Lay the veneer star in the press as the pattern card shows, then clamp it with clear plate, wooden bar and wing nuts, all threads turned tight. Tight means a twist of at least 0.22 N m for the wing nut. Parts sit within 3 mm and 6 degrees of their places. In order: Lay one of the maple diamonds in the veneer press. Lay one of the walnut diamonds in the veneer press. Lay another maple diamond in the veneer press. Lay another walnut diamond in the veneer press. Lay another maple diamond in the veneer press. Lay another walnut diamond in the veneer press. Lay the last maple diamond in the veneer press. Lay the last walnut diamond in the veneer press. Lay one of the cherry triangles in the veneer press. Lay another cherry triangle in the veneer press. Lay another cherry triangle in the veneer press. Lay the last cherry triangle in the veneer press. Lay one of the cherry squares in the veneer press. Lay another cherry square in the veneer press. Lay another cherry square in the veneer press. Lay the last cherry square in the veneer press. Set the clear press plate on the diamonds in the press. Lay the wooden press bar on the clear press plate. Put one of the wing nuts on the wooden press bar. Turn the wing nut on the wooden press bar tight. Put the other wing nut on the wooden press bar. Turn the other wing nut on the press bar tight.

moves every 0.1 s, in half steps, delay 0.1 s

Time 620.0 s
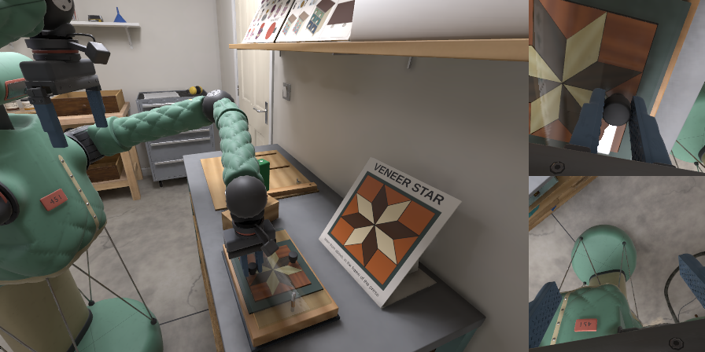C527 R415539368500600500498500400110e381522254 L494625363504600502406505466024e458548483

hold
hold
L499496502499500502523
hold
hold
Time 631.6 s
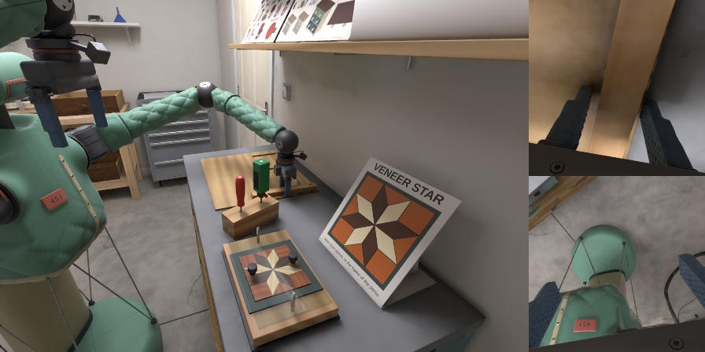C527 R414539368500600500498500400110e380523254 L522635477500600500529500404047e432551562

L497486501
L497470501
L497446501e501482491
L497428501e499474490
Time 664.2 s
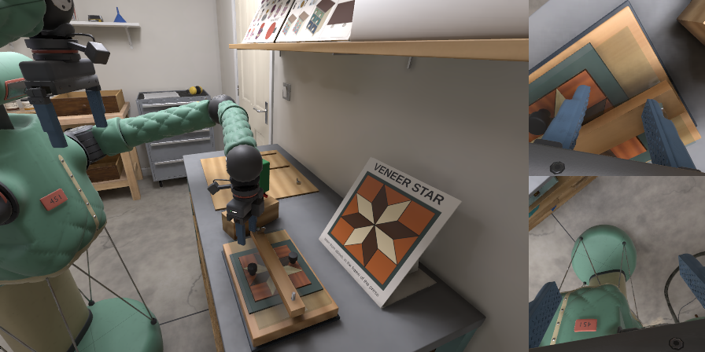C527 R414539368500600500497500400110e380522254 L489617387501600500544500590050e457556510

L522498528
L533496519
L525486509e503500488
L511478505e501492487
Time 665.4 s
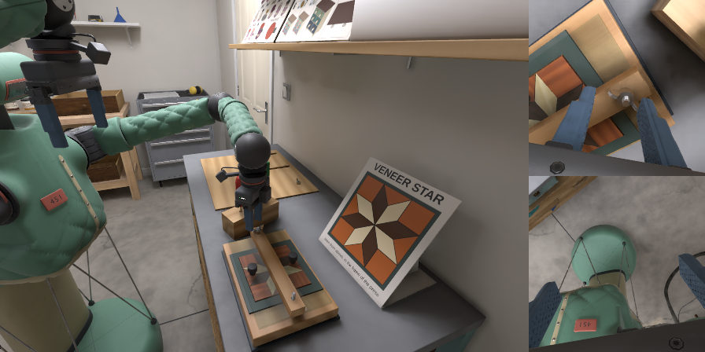C527 R415539368500600500498500400110e380522254 L494609393500600500541500591032e455553514

L523422520500460500500e492462495
L537432528500460500500e492470497
L550452537500462500500e496484500
L560468543500462500500e497494501
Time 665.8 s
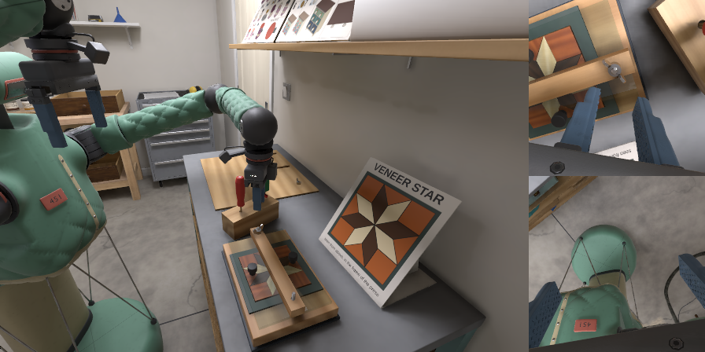C527 R414539367500600500498500400110e380522254 L499596397500600500517500598032e453546515

L563482545500462500500e500502500
L566490549501460498500e502506501
L565494551501460498500e502506501
L564496555498460499500
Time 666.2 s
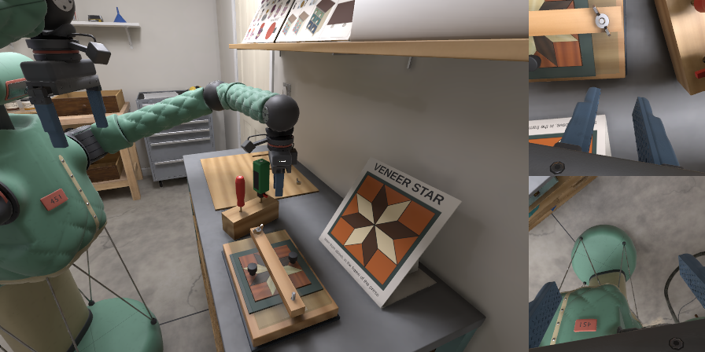C527 R415539368500600500498500400110e380522254 L512591405500600500490500599032e452544517

L558498558498462499500
L557500563501460498500
L552504564501460498500e501510506
L548508566500462500500e499508509
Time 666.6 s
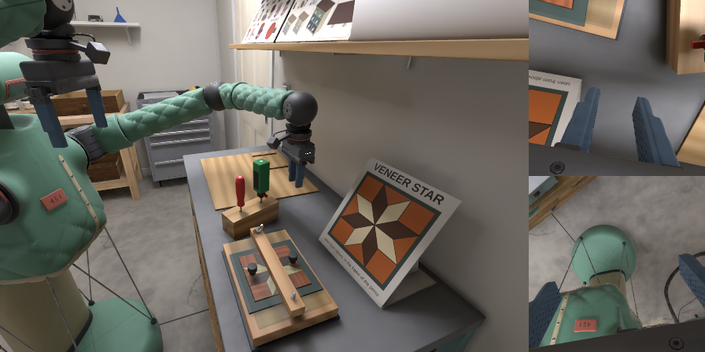C527 R415539368500600500497500400110e380522254 L525592417500600500461500592032e451545520

L541510574500460500500
L531514574500462500500
L520518580501460498500
L510524580500462500500e491516537
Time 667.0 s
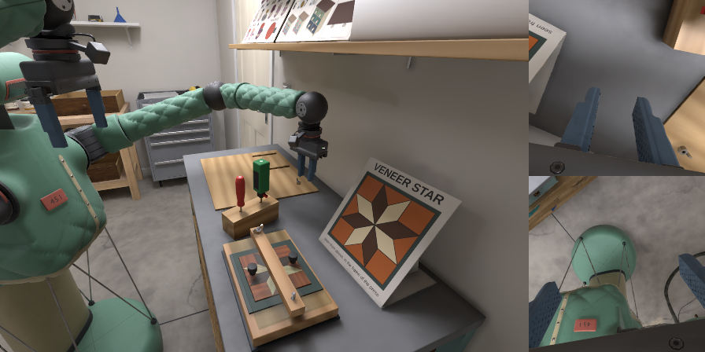C527 R415539368500600500498500400110e380523254 L535594432500600500437500577032e450546526

L502526578500462500500e486512541
L499526580500460500500
L495526578500462500500
L498528582500460500500
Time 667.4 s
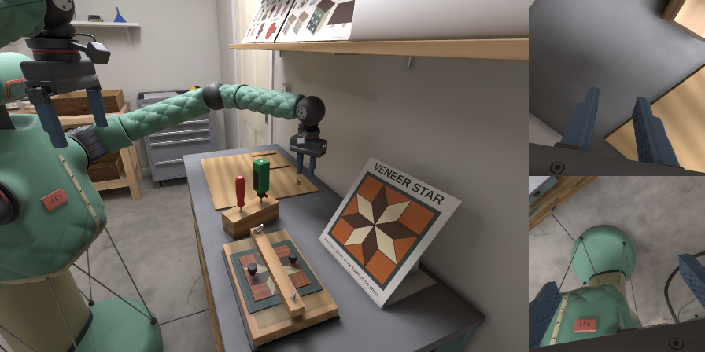C527 R414539368500600500498500400110e380523254 L536601450500600500415500553032e444549540

L500528581500460500500e484518540
L501526579500462500500e483514537
L501522577500462500500e486518534
L502526582500460500500e485522535
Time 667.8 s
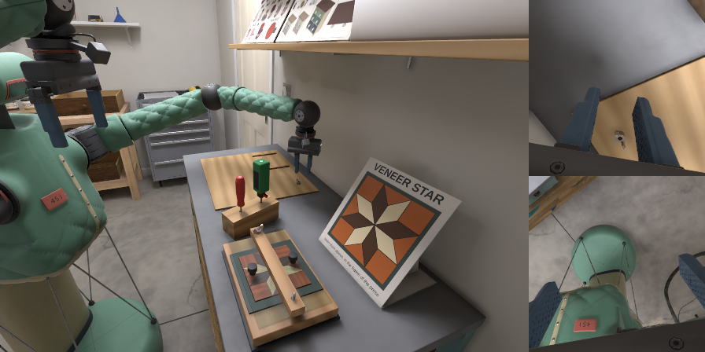C527 R415539368500600500498500400110e380523254 L537606464500600500405500531032e441551548

L504526583500460500500e484520532
L505524581500462500500e487518527
L506524580500460500500e488522526
L505528577500460500500e490522522
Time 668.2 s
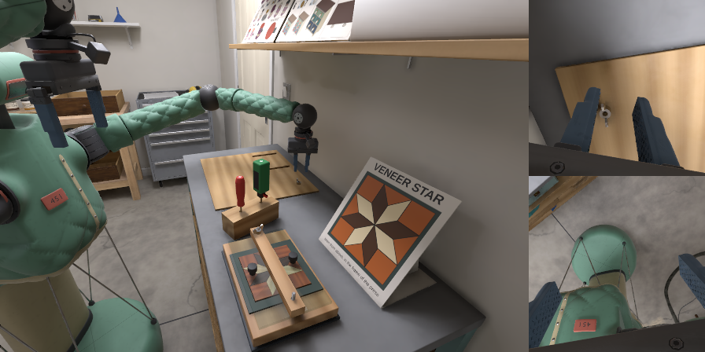C527 R415539368500600500498500400110e380523254 L538612481500600500400500503032e436554557

L505542567501462498500e494524517
L503552554501462498500e496526514
L502550530500470500500
L499542516500480500500
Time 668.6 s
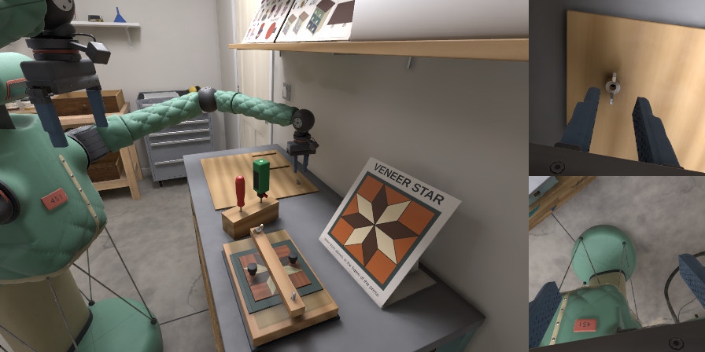C527 R414539368500600500498500400110e380523254 L539623496500600500404500471032e432558564

L498522503500490500500
hold
hold
hold
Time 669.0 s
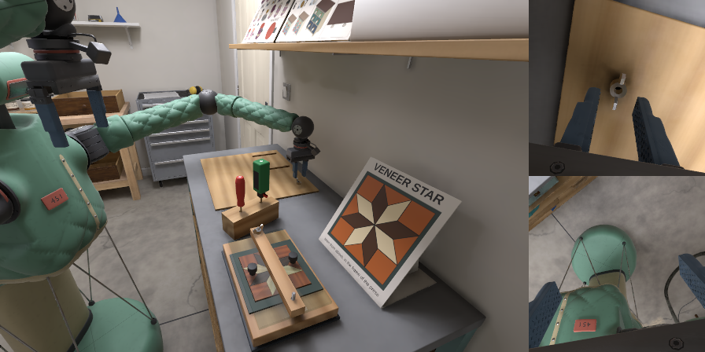C527 R415539368500600500498500400110e380523254 L539627497500600500406500465032e432560565

hold
hold
L498498499
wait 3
L497506501500502500500
L496516500
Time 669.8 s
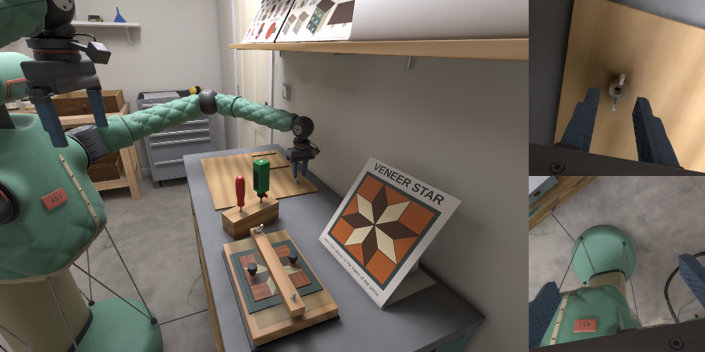C527 R415539368500600500498500400110e380523254 L539627497500600500406500465032e432560565

L497526501500504500500
L497530501500504500500
L497530501
L498520499e514510485
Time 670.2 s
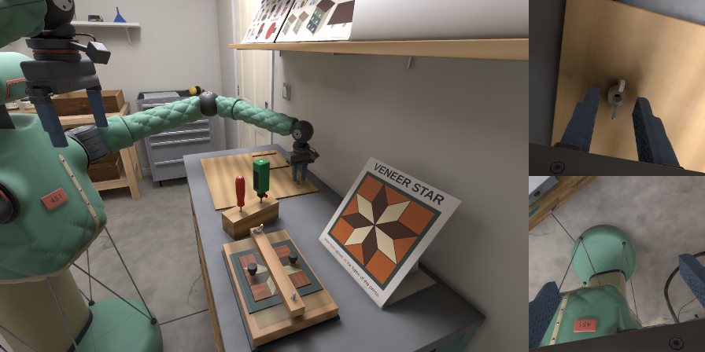C527 R415539368500600500498500400110e380523254 L539633497500600500406500467032e432563565

L498510499
hold
hold
hold
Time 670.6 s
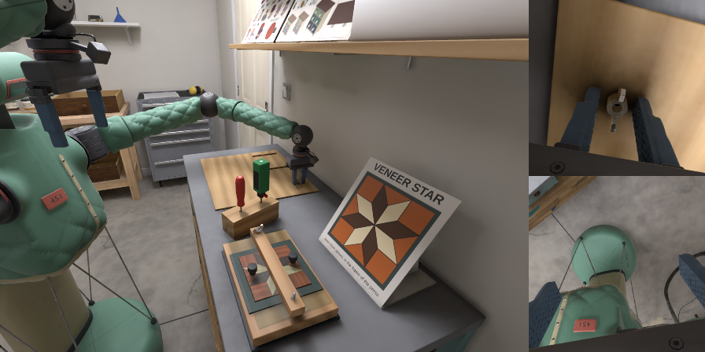C527 R414539368500600500498500400110e380523254 L539636497500600500405500467032e433563565

L497496501500500500468
hold
hold
hold
L498494499
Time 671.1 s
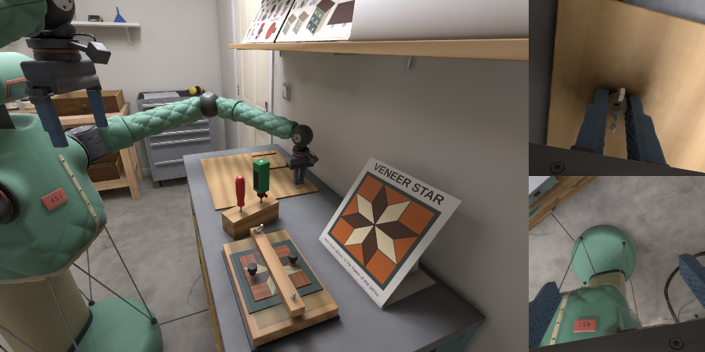C527 R415539368500600500498500400110e380523254 L539636497500600500405500467017e433563565

L498480499
L497462498501496498500
L494438491501482498500
L491420480500470500500e509468479
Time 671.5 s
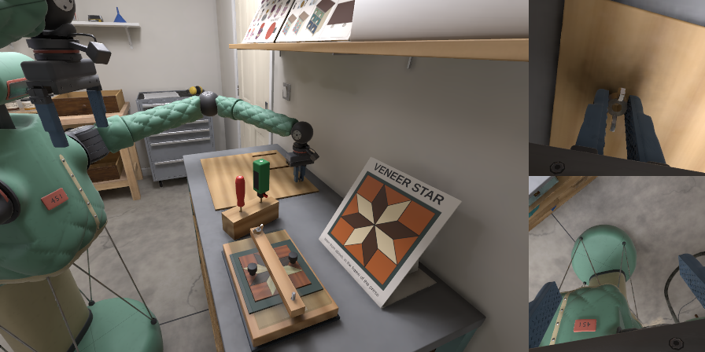C527 R415539368500600500498500400110e380523254 L539631497500600500406500465017e432562565

L484418459499464502500e514464471
L480426439500462500500e517466466
L476444423500462500500e520472461
L476454418500462500500e527476453
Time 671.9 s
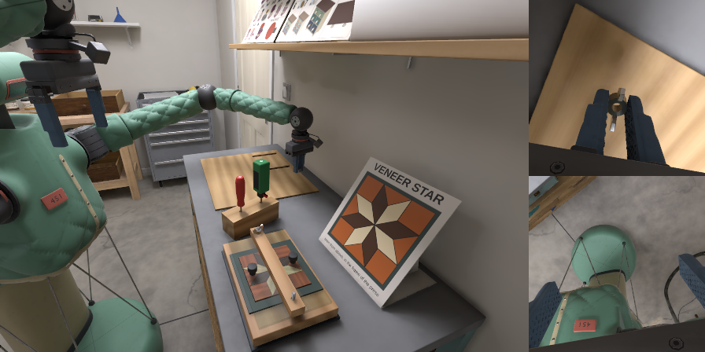C527 R414539368500600500497500400110e380523254 L536615487501600500419501442017e432554562

L481460412500462500500e528476449
L489462410500462500500e534478439
L499468409499462502500e537482431
L507470407497462501500e542486423
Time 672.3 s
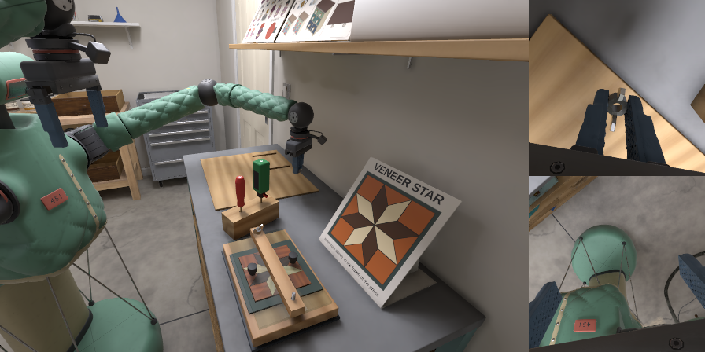C527 R414539368500600500498500400110e380523254 L533607466500600500441500419017e438546550

L521478409498464499500e545492415
L530486412500464500500e549500405
L534492410500462500500e548502400
L530494412499462497500e544502402
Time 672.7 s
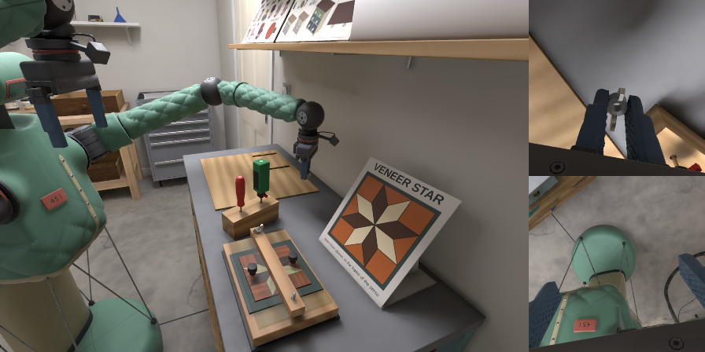C527 R415539368500600500498500400110e380523254 L538604449499600500461500408017e444543538

L518496409499462497500e536502407
L504496408498462499500e531502411
L494496406500462500500
L488496407500462500500
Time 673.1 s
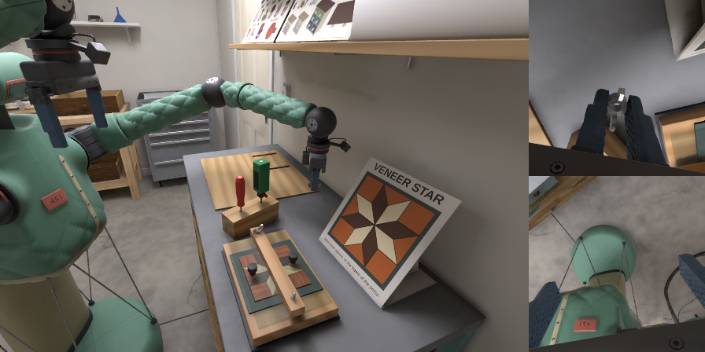C527 R415539367500600500498500400110e380523254 L542604429500600500489500401017e450542520

L484500407498464499500e521504419
L483498408498464499500
L477496407500462500500
L474498407500462500500e513504416
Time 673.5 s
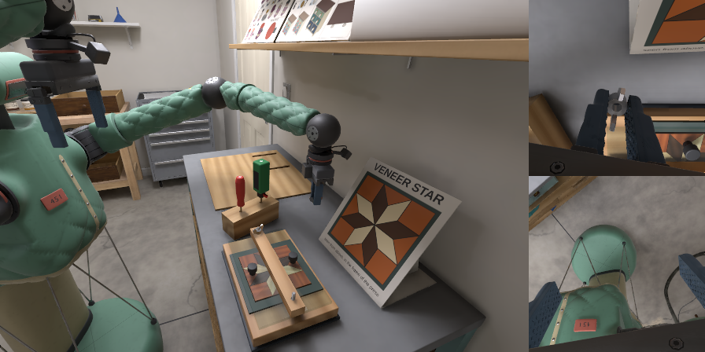C527 R415539368500600500497500400110e380522254 L539604409500600500516500401017e453540505

L473498409498462499500e510500418
L470498410498462499500e508500417
L467498410500462500500
L468498408500462500500
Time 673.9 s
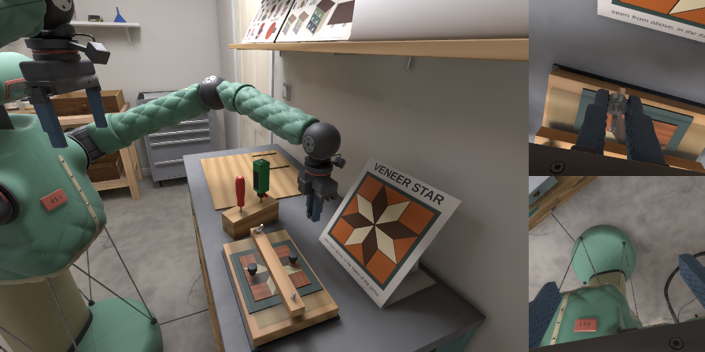C527 R414539367500600500497500400110e380522254 L532605387500600500546500411017e454537487

L467498407498462499500
L466500412498462499500e500506415
L465500411500462500500e497504405
L466496412500464500500e496510407
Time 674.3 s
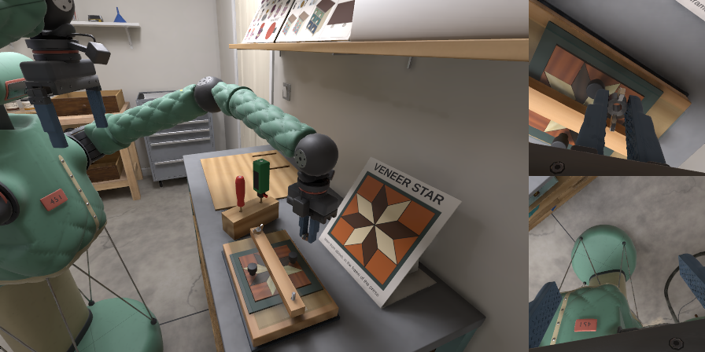C527 R415539368500600500497500400110e380522254 L527605370500600500566500425017e454536476

L466500412498464499500e496516410
L466504412498462499500e493518407
L466514416500462500500
L470522424500466500500
